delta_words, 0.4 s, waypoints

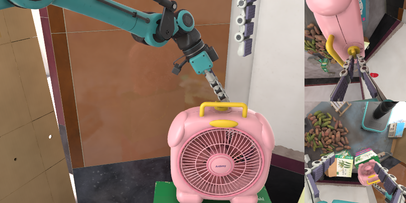R 185 123 400, 0 100 0, -74 0 67, 116. L 207 359 828, 53 85 -6, 10 1 99, 10. Camera 1264, -1 41 91, 100 2 0

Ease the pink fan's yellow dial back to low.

R left 1 tipaway 0 L left 1 ccw 4 close 2
